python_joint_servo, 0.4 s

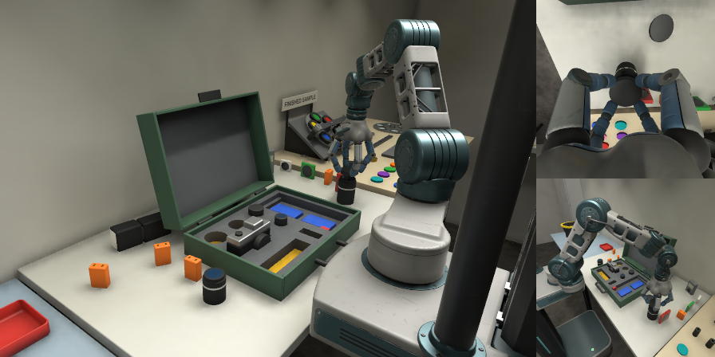R joints 81 -36 29 96 0 56 3, 380 -456 120, 0 1 -100, 67 -74 -1, 51, tips 0 -35 157, 35 0 158, 0 35 158, -35 0 157. Torso joints 591. Base. Camera -92 680 563, 53 -76 -38, -81 -58 4
arm.servo_j([1.409, -0.623, 0.506, 1.669, -0.005, 0.972, 0.054])
arm.gripper.move(0.051)
arm.move_thumb(0.000, -0.035, 0.157)
arm.move_index(0.035, 0.000, 0.158)
arm.move_middle(0.000, 0.035, 0.158)
arm.move_ring(-0.035, 0.000, 0.157)
torso.move(0.591)
base.move(0.000, 0.000, 0.000)

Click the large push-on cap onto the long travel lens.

arm.servo_j([1.409, -0.626, 0.513, 1.684, 0.000, 0.945, 0.055])
arm.gripper.move(0.036)
arm.move_thumb(0.000, -0.023, 0.153)
arm.move_index(0.016, 0.000, 0.150)
arm.move_middle(0.000, 0.016, 0.150)
arm.move_ring(-0.016, 0.000, 0.150)
